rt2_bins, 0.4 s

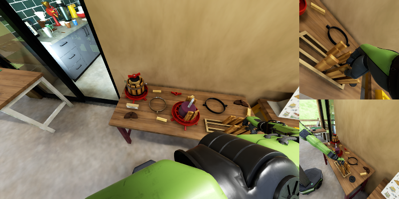R 105 -778 157, -13 -19 -97, 84 -54 0, 6, tips 15 35 124, 24 56 126, 6 55 126, -10 43 56. Base. Head -23 53. Camera 119 -30 848, 56 -24 -80, -39 -92 0

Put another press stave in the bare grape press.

0 129 128 134 128 128 128 255 128 128 128 128 128 128 128 128 128 128 128 128 128 128 128 128 128
